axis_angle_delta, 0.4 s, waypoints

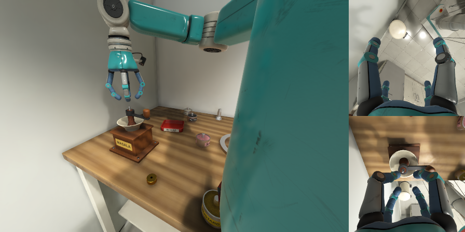R 445 -323 1072, 0 0 -100, -76 66 0, 40, tips 0 -27 123, 27 0 123, 0 27 123, -27 0 123. L 324 483 1190, 0 0 -100, 0 -100 0, 126, tips 0 73 123, 73 0 123, 0 -73 123, -73 0 123. Base. Head -59 22. Camera 124 -80 1156, 47 -79 -38, -86 -51 0

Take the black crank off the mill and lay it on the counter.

right position: 1.1 -0.6 0.0; rotation: -0.42 -0.57 0.71 0.3; gripper: 4.0; thumb: 0.0 0.0 0.0; index: 0.0 0.0 0.0; middle: 0.0 0.0 0.0; ring: 0.0 0.0 0.0
left position: 0.0 0.0 0.0; rotation: 0.04 1.00 0.01 0.1
base: 0.0 0.0 0.0
head: 0.1 0.0
